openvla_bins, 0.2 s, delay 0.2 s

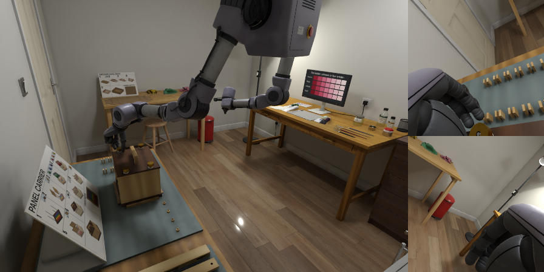R 145 -172 1533, 2 75 66, 8 -66 75, 12, tips 15 34 124, 22 60 125, 5 61 126, -11 40 66, -27 38 60. L -403 56 1068, -2 92 39, 78 26 -57, 36, tips 15 -21 124, 23 -72 125, 5 -72 125, -11 -40 66, -27 -38 60. Base. Camera 669, 2 -92 -39

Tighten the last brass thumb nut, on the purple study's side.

128 128 128 128 128 128 32 128 128 128 128 128 128 128 128 128 128 128 128 128 128 128 128 128 128 128 128 128 63 128 127 128 128 130 128 128 130 128 128 128 128 128 128 128 128 128 128
